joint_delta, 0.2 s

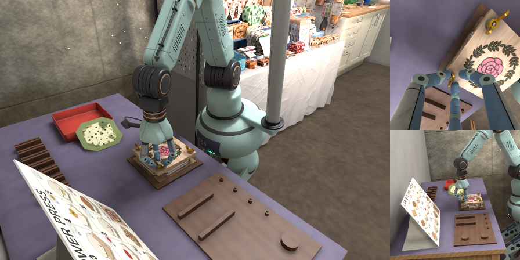R joints -21 10 113 -6 46 -160, 379 145 69, 0 -1 -100, -100 -8 0, 20, tips 0 -18 146, 15 8 146, -16 9 147. Torso joints 149. Base. Camera 690 650 560, -56 -62 -54, -75 66 1

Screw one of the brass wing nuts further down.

R498498508503491695500t500500500i500500500m500500499 B500500500
